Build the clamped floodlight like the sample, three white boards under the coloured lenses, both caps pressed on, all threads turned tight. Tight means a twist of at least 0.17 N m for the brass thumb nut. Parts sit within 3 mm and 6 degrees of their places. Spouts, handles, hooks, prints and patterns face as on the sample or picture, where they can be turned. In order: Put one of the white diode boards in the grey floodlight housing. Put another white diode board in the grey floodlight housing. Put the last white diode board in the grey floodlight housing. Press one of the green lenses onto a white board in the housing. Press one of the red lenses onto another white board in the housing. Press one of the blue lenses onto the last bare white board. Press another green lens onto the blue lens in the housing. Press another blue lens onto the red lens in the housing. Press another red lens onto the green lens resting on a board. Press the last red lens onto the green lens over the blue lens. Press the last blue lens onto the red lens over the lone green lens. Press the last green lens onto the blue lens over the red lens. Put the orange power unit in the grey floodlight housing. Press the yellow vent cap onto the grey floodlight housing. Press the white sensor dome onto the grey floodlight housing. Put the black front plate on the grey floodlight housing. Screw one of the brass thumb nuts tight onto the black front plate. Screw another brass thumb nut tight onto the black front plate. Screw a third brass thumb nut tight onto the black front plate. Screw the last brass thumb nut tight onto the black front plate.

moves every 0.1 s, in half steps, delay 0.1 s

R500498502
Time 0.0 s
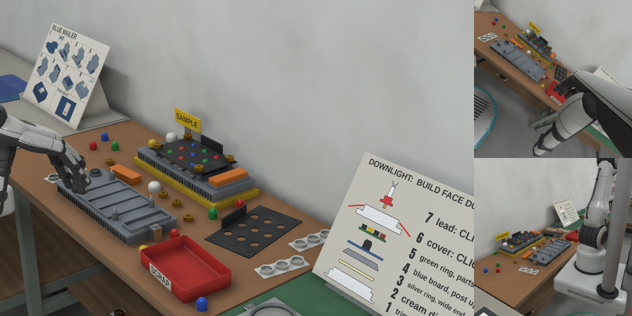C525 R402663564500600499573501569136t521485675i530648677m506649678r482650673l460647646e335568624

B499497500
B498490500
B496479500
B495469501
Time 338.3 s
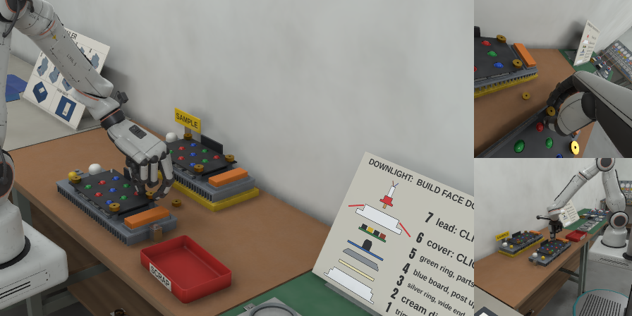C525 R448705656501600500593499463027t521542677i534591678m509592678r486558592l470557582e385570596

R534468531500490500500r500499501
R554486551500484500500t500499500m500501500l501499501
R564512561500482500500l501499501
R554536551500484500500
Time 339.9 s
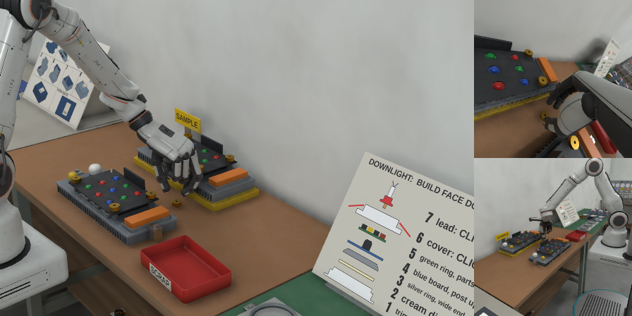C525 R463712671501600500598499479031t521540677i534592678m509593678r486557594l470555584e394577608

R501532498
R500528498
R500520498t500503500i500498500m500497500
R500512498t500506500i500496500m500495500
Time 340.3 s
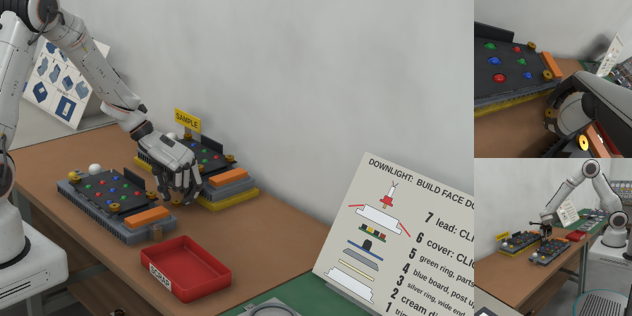C525 R463719671501600500598499479031t521540677i534592678m509593678r486557594l470555584e396580612

R500506498m500495500
Rt500505500i500496500m500495500
Rt500506499i500496500m500495500
Rt500506499i500496500m500495500
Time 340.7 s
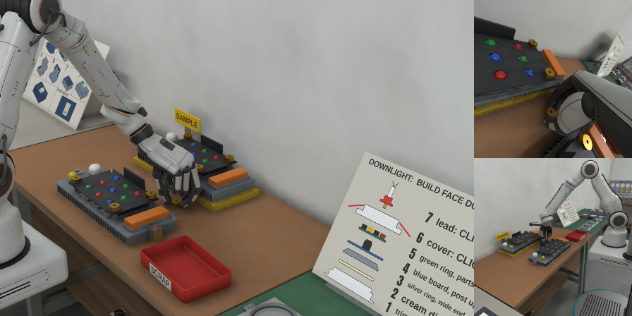C525 R463720672501600500598499479023t521544677i534588678m509588678r486557594l470555584e397581613

Rt500502499i500496500m500500499
Ri500496500m500500499
Ri500496500
R499504496i499500500
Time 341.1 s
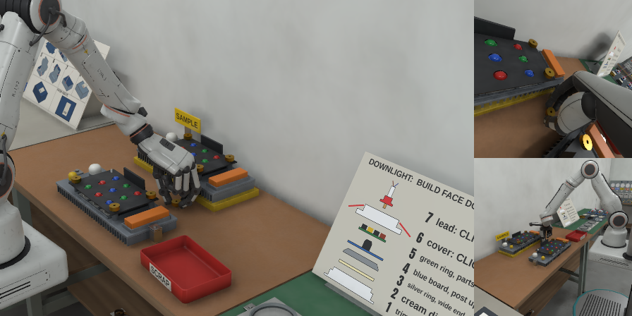C525 R463720671501600500598499479019t521544677i534584678m509586678r486557594l470555584e397581613

Rt501507498i499499499m500498499r500500498l500500499
Rt501512497i499497498m500496498r500500496l500500496
Rt501514496i499495498m500494498r500500496l501501496
R501500498t501513497r500500496l501501496
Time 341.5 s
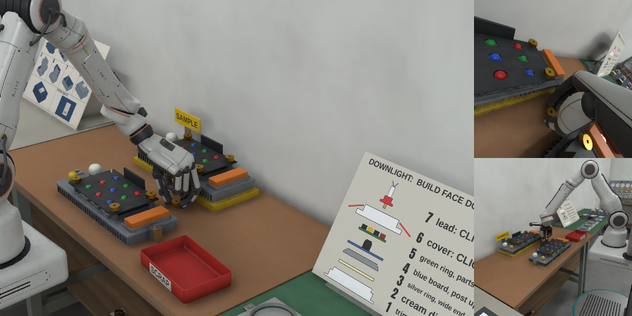C525 R463721671501600500598500479018t521545676i534583678m509586677r486557592l470556583e397581613

R501492498r500500496l501501496
R500478498500498498500r500500496
R496456499500488500500r500501496l500501497
R490440502500478500500r500501496l500501497
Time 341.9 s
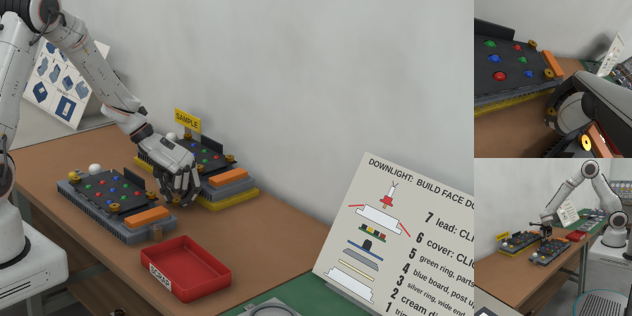C525 R463719671501600500598499480016t522547676i534583677m509585678r486557587l470557578e396580611

R481432507500470500500
R470434513500466500500t500511497r499501496l500501497
R461442518500464500500
R453452520500462500500
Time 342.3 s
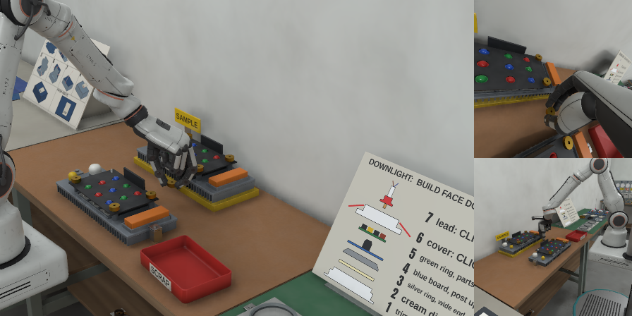C525 R459705673501600500600499501016t521547676i534583677m509586678r486558583l470558574e390573601

R449464521500464502500r500502498l500501499
R448472525500464502500
R448480525500464502500
R445484526502462501500r499502499
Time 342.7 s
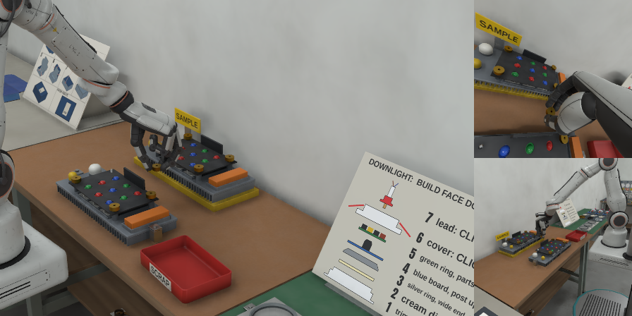C525 R449697678502600499596498529016t521547676i534583677m509586678r486559580l469559573e384569592

R442488524502462501500
R442490524500462502500
R443494526500464502500
R441496527500464502500
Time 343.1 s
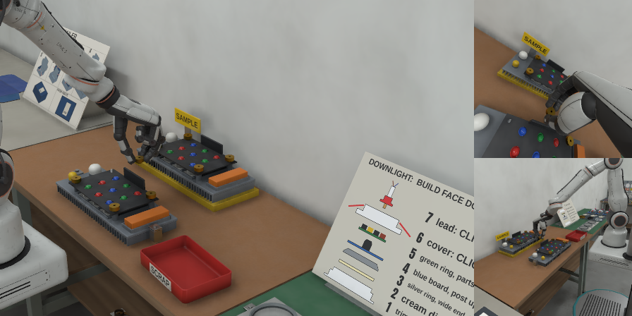C525 R436695684502600500583498555016t521547676i534583677m509586678r485561580l469559572e380568587

R437502528500462502500
R437510528502464501500
R446524525503468503500
R461536518501474504500
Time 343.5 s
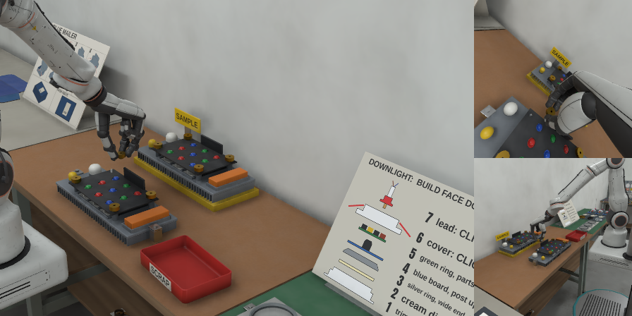C525 R423695691503600500565498576016t521547676i534583677m509586678r485561580l469559572e379567586

R478536510500482502500
R492526502502492501500
R500514498
R501504498500500502500
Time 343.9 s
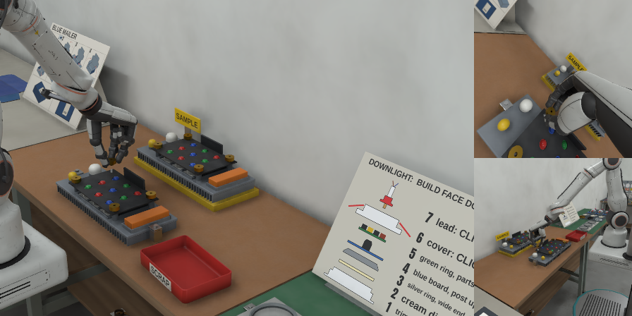C525 R417702694502600500553499584016t521547676i534583677m509586678r485561580l469559572e380568590

hold
hold
hold
R497502497
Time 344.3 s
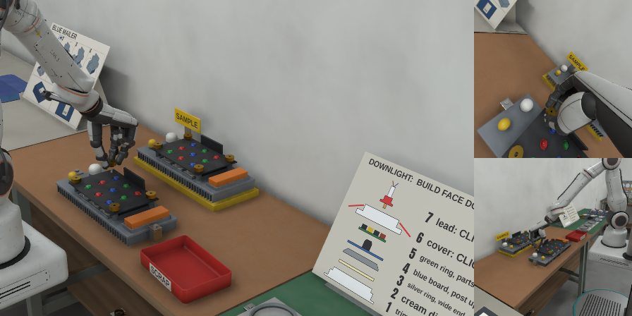C525 R417703694501600500553499585016t521547676i534583677m509586678r485561580l469559572e380569591

R497504497
R497508497
R500508498
R500510498
